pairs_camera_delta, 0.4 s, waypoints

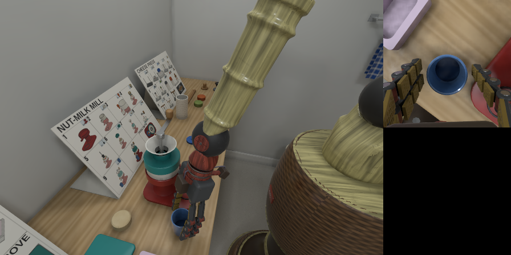R -28 259 540, -25 85 46, -44 -52 73, 78. Base. Camera 574, 3 -82 -57

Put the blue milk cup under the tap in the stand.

position x=-1 y=+2 z=+2 rotation rx=+0.1 ry=-0.5 rz=-0.3 grip=-35 | base forward=+1 left=+1 turn_left=+0.0
